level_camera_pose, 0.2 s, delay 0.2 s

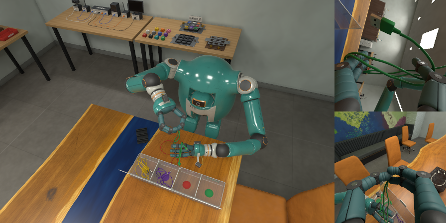R 11 650 470, 43 36 -83, -89 -1 -46, 0, tips 0 -8 130, 12 2 131, -12 3 130. L -6 886 534, -100 -7 -1, 7 -96 -25, 97, tips 0 58 146, 12 -57 147, -12 -57 147. Base. Camera 2017, -3 75 66, 100 4 0
R503662368543536417411499454000t500500500i500500500m500500500 L498722384400493499507404475097t500500500i500500500m500500500 B500500500

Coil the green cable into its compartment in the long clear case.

R503682356541546421411500453000t500508494i500494496m500494496 L499722384400493500506410542098t500501500i500499499
